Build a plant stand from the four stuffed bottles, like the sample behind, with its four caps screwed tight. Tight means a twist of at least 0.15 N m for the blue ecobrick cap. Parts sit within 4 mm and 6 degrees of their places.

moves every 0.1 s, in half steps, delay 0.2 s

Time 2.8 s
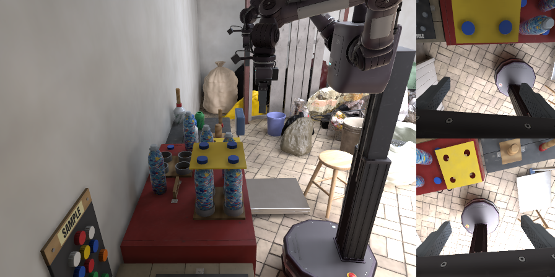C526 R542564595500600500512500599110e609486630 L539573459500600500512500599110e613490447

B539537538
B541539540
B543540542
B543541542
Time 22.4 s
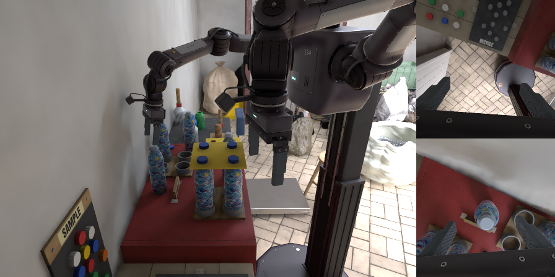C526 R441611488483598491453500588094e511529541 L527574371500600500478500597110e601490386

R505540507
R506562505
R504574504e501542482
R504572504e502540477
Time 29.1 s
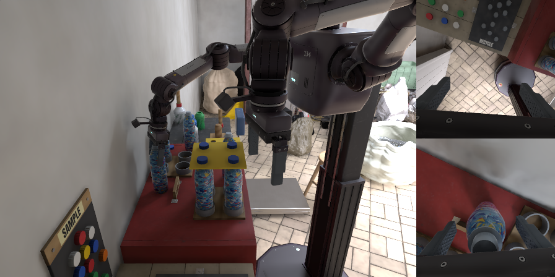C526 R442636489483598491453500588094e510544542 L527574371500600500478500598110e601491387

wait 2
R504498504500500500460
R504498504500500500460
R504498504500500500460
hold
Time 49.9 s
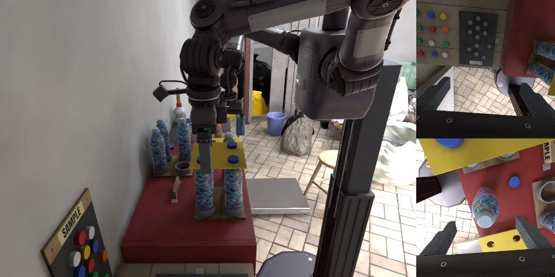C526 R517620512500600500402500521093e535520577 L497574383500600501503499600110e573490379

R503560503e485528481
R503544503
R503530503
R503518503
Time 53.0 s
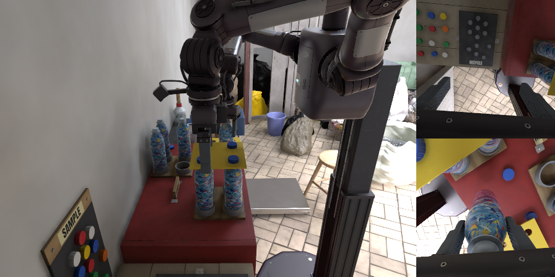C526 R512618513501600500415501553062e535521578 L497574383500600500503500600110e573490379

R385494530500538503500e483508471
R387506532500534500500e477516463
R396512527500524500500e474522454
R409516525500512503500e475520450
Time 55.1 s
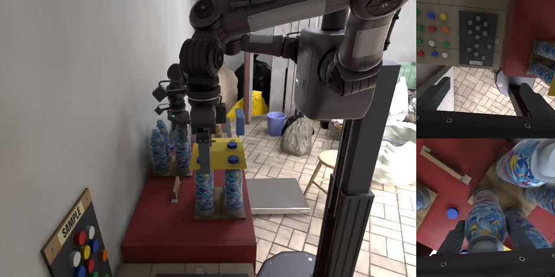C526 R465632524500600500438500579062e525533559 L497574383500600500503500600110e573490379

R504506501
R504502501
hold
hold
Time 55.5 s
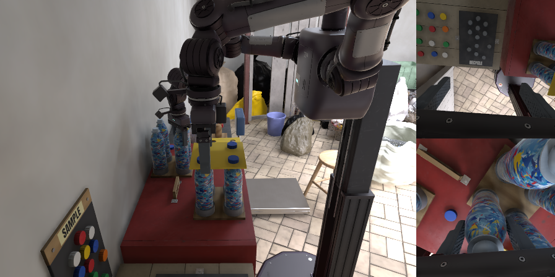C526 R465633524500600500438500579062e525534558 L497574383500600500503500600110e573490379

R503504503500500500515
hold
hold
hold
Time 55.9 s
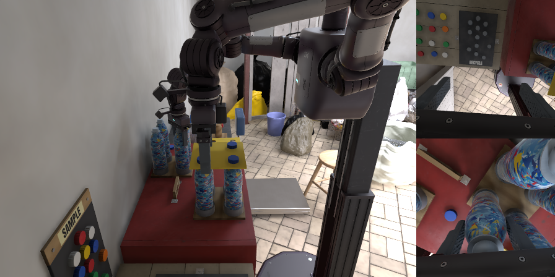C526 R465633524500600500438500579063e525534558 L497574383500600501503499600110e573490379

R503498503
hold
R504494504
R503478503499498501500
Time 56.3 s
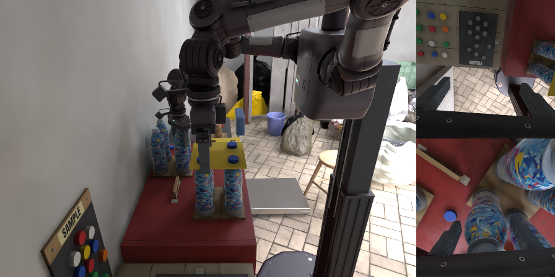C526 R465634524500600500438500579077e525535558 L497574383500600500503500600110e573490379

R504460501497496503500
R513448507496490507500
R525444515492482514500
R549458529491474522500
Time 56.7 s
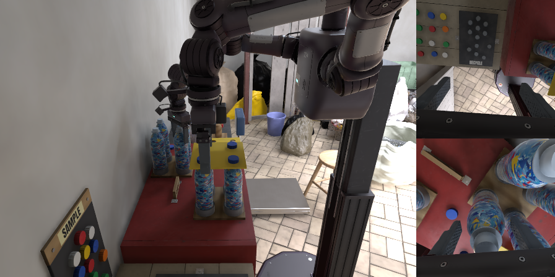C526 R465627524497600499435499576077e527530563 L497574383500600501503499600110e573490379

R573478542490466529529e569494632
R588498552490462534500e589510636
R597514554492462536500
R600526554493462537500
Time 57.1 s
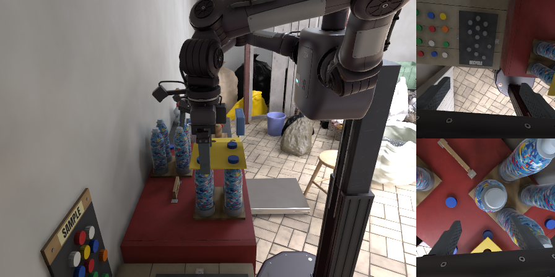C526 R479621532477597489420488559077e542527591 L497574383500600501503499600110e573490379

R597532551496464537500
R593532550497466538500
R587532550500468538500
R586534549500470538500
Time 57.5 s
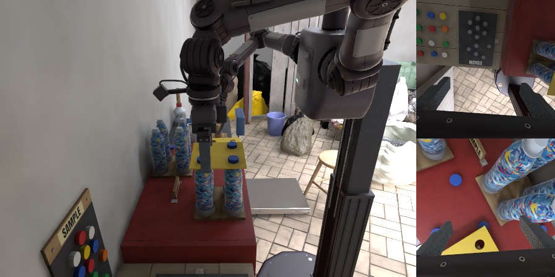C526 R499628544455586477414465537106e574537614 L497574383500600501503499600110e573490379

R583534549503470538500
R580534555506472541500e636502494
R580536558508474545500e585476491
R579538562510474548500e529464492
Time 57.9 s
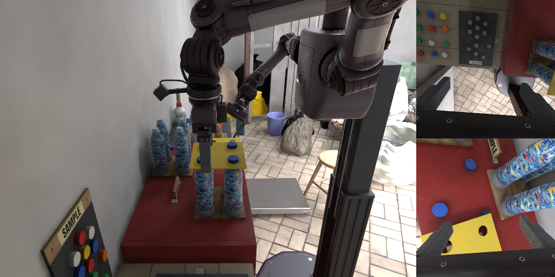C526 R518635555439572467421441517106e610544617 L497573383500600500503500600110e572490379

R579542565512476549500e476482502
R575544561513480548500e431516513
R565546554515482549500e399556510
R543544539513484545500e398588499
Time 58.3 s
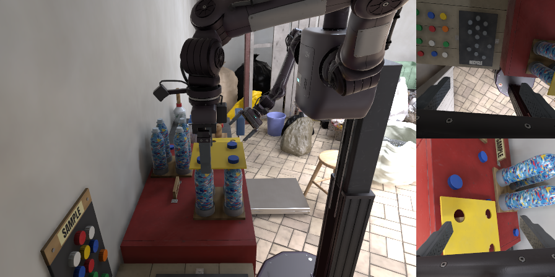C526 R535645568424550460445416499106e608540617 L497574383500600500503500600110e572490379

R519544520510486536500e423600486
R501538501507492525500
R488528489504498517500
R485516489e491536489
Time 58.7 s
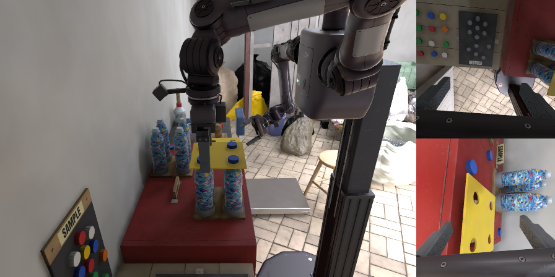C526 R540655574416531455472405486106e592559616 L497573384500600500503500600110e572490379

hold
hold
R501500499
hold
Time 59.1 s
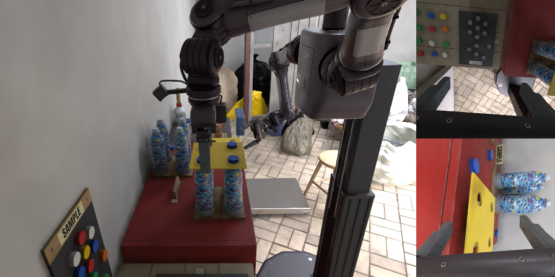C526 R539656573416530455474405486106e591563614 L497574383500600500503500600110e572490379

hold
hold
R500500497
R500500497
hold
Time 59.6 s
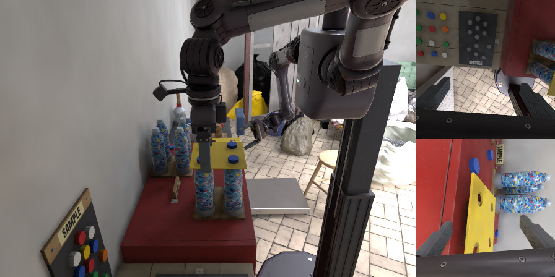C526 R539657573416530455473405486106e591563614 L497574383500600500503500600110e572490379

hold
R493498496
R483498489501498501500
R472498483e503502500
R465498479e507500501
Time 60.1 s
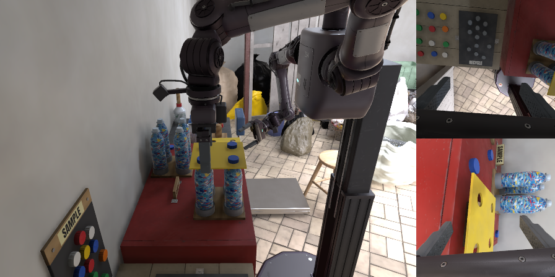C526 R537656572416530455474405486106e590563614 L497574383500600500503500600110e572490379

R467498480e504498501
R471498484
R481498488
R488500492500500500460
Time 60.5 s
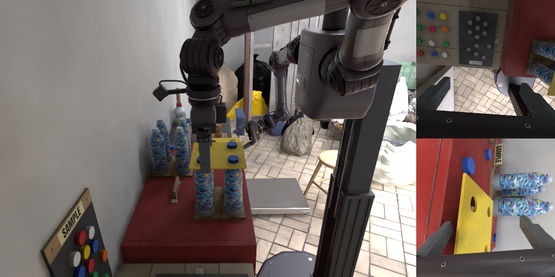C526 R529656568416530455474405485106e591563614 L497574383500600500503500600110e572490379

R497498497500500500460
R503498500500500500460
R506500503
R506500503499500501460
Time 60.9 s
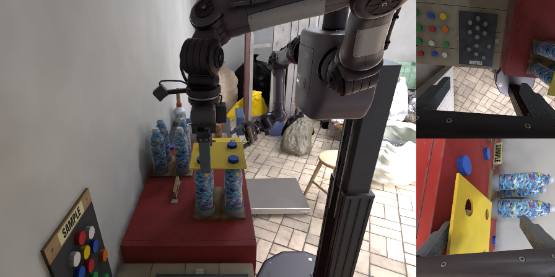C526 R527656567416530455474405485106e591563614 L497574383500600500503500600110e572490379

R506498500499500501460
R506498500500500500460
R504498501500500500460
R504498501500500500460
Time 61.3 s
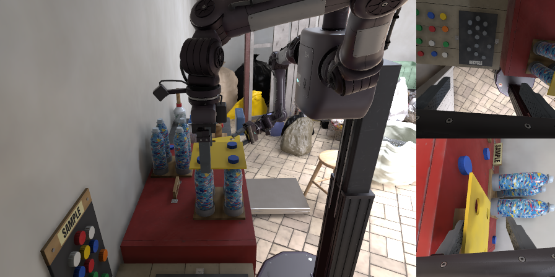C526 R528656567416529455474404486049e591564614 L497574383500600500503500600110e572490379

R504498501500500500473
R506498503
hold
hold
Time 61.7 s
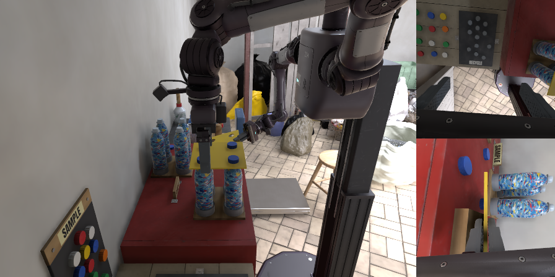C526 R528656568416529454474404486005e591564614 L497574383500600500503500600110e572490379

hold
R511482502
R520458508501500501500
R526430513499500507500
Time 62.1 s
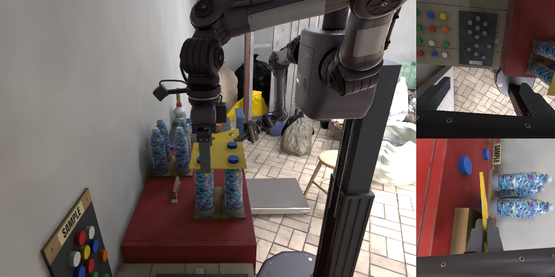C526 R529655568416530454474404486005e592562615 L497574383500600500503500600110e572490379

R527408512495500509500
R516390506495500509500
R498378496495500512500
R475380483495498512500
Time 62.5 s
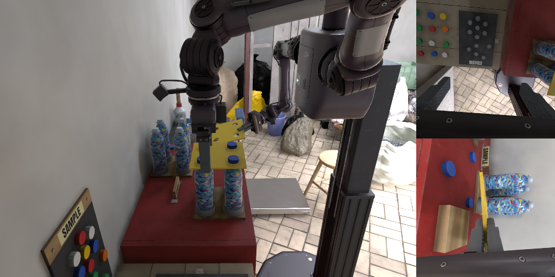C526 R534633570414524454479403489005e600546618 L497573383500600500503500600110e572490379

R452388469495498512500
R433402457495500512500
R420416451495500512500
R411430446495500512500
